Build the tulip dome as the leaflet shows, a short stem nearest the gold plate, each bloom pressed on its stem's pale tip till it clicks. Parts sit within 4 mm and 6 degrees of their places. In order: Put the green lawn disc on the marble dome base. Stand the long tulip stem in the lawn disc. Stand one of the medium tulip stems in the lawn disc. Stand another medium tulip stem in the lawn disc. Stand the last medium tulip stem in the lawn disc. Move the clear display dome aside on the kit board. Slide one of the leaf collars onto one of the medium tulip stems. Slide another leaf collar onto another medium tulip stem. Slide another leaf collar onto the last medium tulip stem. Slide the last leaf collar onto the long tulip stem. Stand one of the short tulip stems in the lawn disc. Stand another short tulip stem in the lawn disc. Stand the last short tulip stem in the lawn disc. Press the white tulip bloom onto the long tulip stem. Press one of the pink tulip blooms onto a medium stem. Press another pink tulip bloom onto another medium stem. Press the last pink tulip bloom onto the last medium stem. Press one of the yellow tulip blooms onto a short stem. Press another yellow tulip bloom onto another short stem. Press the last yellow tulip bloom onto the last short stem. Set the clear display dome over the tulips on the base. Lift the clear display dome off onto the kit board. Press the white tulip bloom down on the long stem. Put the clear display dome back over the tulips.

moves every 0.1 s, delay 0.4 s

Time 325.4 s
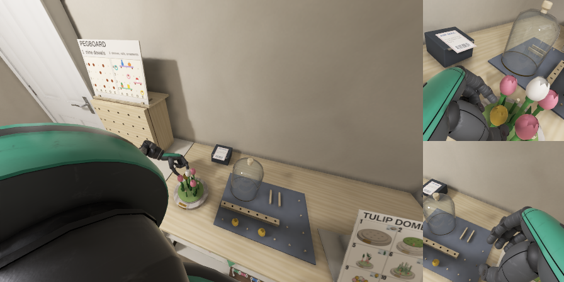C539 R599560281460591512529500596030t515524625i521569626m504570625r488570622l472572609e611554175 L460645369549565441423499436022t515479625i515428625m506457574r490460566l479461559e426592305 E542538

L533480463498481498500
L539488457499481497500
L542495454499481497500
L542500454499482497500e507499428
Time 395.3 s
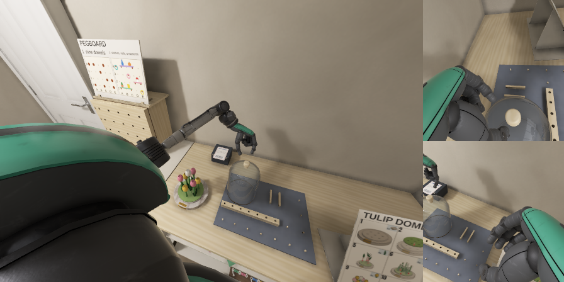C539 R599560281460591512529500596030t515524625i521569626m504570625r488570622l472572609e612554175 L537609366506591458401500486025t515481625i515426625m506456574r490460566l479461560e451578328 E542538

L502521489
L502516492
L501509496
hold
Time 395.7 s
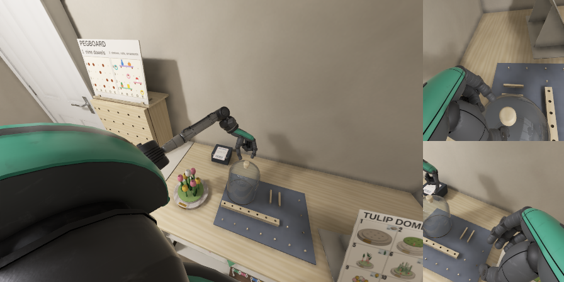C539 R599560281460591512529500596030t515524625i521569626m504570625r488570622l472572609e612554175 L538617363506591458401501486025t515481625i515426625m506456574r490460566l479461560e450581326 E542538

hold
Lt500496500i500502500
Lt500494500i500504500
L500500500t500494500i500504500
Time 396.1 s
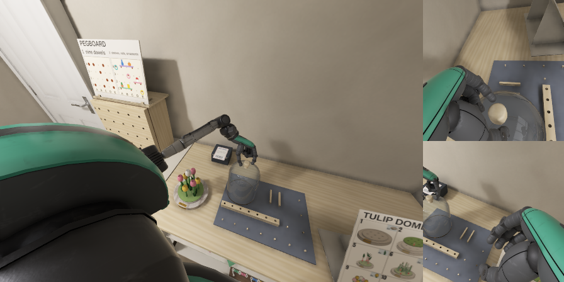C539 R599560281460591512529500596030t515524625i521569626m504570625r488570622l472572609e611554175 L539621361507591458401501486025t515481625i515426625m506456574r490460566l479461560e449583324 E542538

Lt500495500i500504500
Lt500495500i500504500
Li500504500
Lt500501500i500504500
Li500504500
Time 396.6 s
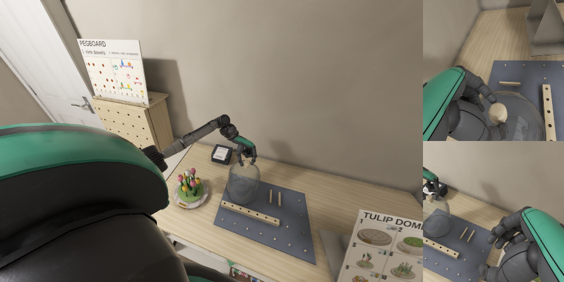C539 R599560281460591512529500596030t515524625i521569626m504570625r488570622l472572609e612554175 L539621361507591458401501486017t515475625i515429625m506456574r490460566l479461560e449583325 E542538

Li500505500
Lt501492498i501505498
Lt502480495i503516495m500500497r500500498l500499498
Lt503469489i505525489r500500497l501500497
Lt503468488i505528488m500500497l501499497
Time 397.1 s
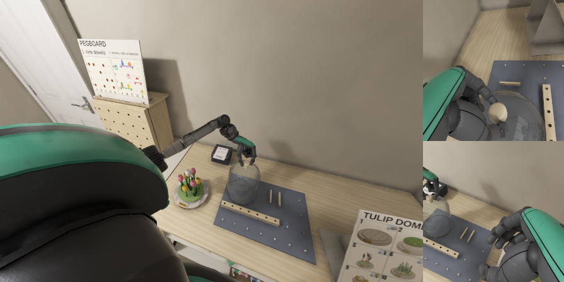C539 R599560281460591512529500596030t515524625i521569626m504570625r488570622l472572609e612554175 L539621361507591458401501486015t515475625i515434625m507456574r490460566l479461560e449583325 E542538

Lm500500497r500500497l501499497
Lt503471489m500500497r500500497
Lm500500497l500500498
Lm500500497r500500497l500500498
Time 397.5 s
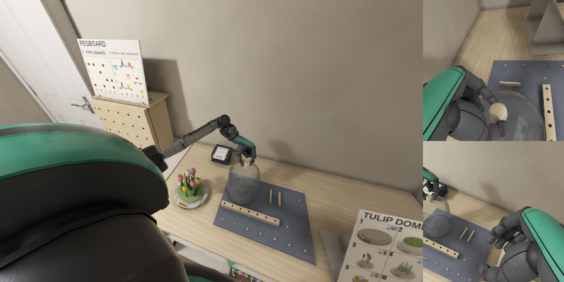C539 R599560281460591512529500596030t515524625i521569626m504570625r488570622l472572609e612554175 L539621361507591458401501486010t516471624i520435625m507456572r490460564l479461557e449583324 E542538

hold
L499494500t505471488m500500497r500499497l500499498
L499485499
L498473500501499500500m500500497r500499498l500499498
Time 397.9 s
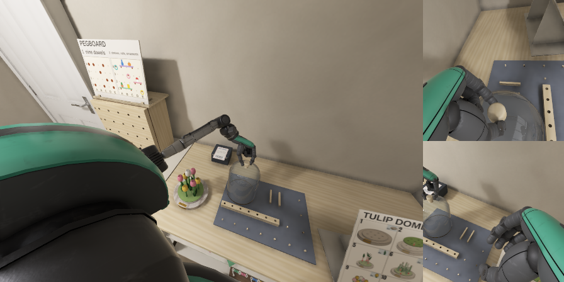C539 R599560281460591512529500596030t515524625i521569626m504570625r488570622l472572609e611554175 L539621361507591458401501486010t514471624i515435625m507456567r490460560l479460554e449583325 E542538

L495464499501498500500
L488457500500497500500
L482452499499496500500t506471489m500499499r499499499
L478450499500496500500
L477450499500496500500e476481504
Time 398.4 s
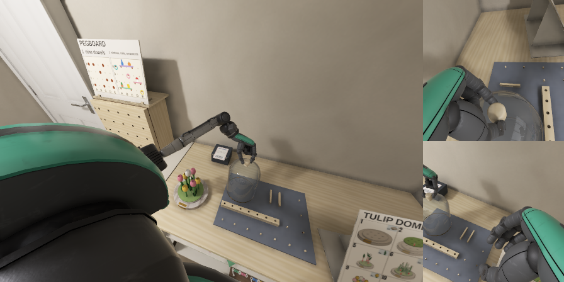C539 R599560281460591512529500596030t515524625i521569626m504570625r488570622l472572609e611554175 L538615361507591459401500485010t514471624i515435625m507456564r490459557l478459552e447581326 E542538

L477450499500496500500r500499499
L477450499499495500500
L475452499499495500500
L472454499499495500500
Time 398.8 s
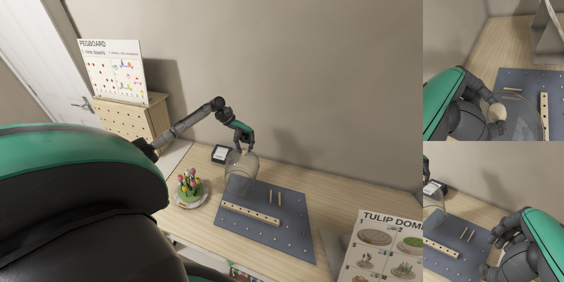C539 R599560281460591512529500596030t515524625i521569626m504570625r488570622l472572609e611554175 L531596360509591460402501480011t515471624i515435625m507455563r490458557l478459551e438575327 E542538

L468460499500495500500
L465468499500495500500
L462479498500495500500
L459488498499495500500
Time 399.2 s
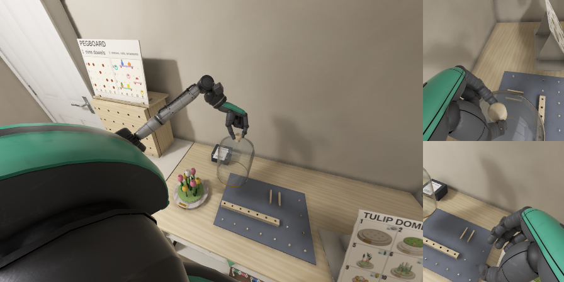C539 R599560281460591512529500596030t515524625i521569626m504570625r488570622l472572609e611554175 L521578360512591460404500473011t515471624i515435625m507455563r490457556l478459551e430567328 E542538

L458494498499496500500
L457496498499496500500
L456497498500496500500
L456498499500495500500
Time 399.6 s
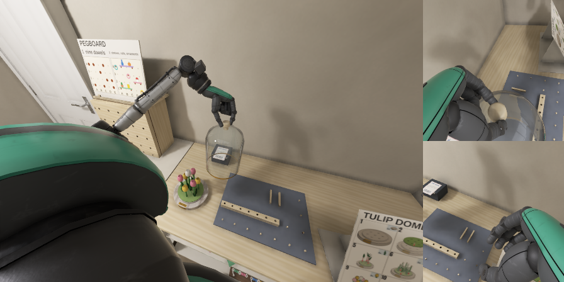C539 R599560281460591512529500596030t515524625i521569626m504570625r488570622l472572609e611554175 L507567360515591461406501466011t515471624i515435625m507455563r490457556l478459551e418561323 E542538

L456498499500495501500
L455498499499495501500
L459498499499496501500e494511486
L467499499499497500500e490503487
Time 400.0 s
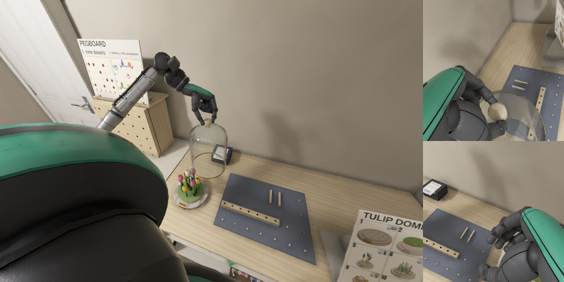C539 R599560281460591512529500596030t515524625i521569626m504570625r488570622l472572609e612554175 L490565359518591462408502460011t516471624i515435625m507455563r490457556l478459551e413568315 E542538

L478499500e490498491
L489499500500499501500e494497495
hold
hold
